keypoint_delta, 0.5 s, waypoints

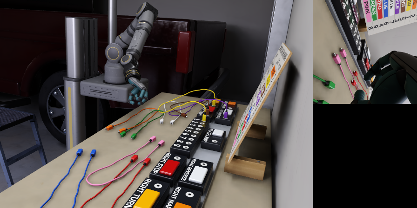R -64 326 1029, -25 79 -55, 76 -19 -62, 11, tips 15 23 90, 14 56 91, 6 37 62. Base. Camera 432, 2 29 96, 100 -6 0

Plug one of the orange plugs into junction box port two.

R482579475450472505446478499t500500500i500500500m500500500 B500500500
